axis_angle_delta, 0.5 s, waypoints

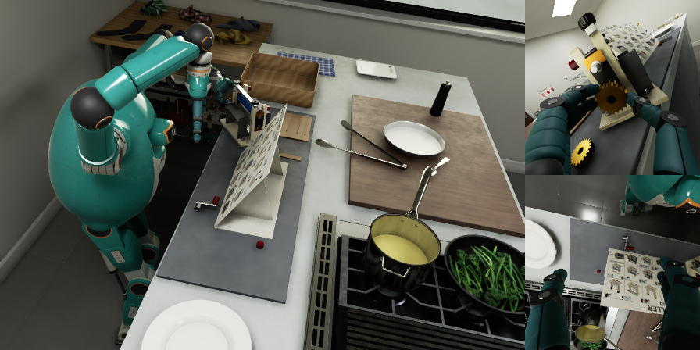R 278 -265 405, 0 0 -100, 0 100 0, 126, tips 0 -75 146, 12 74 147, -12 74 147. L 411 433 94, 41 -91 1, -74 -34 -58, 36, tips 0 27 145, 12 -25 146, -12 -27 147. Base. Camera 303 -1328 1078, 12 77 -62, 99 -8 10

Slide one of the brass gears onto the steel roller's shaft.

right position: 0.0 0.0 0.0
left position: 0.3 -0.5 0.1; gripper: 2.1; thumb: 0.0 -1.4 -0.4; index: 0.0 0.9 -0.3; middle: 0.0 1.3 -0.4
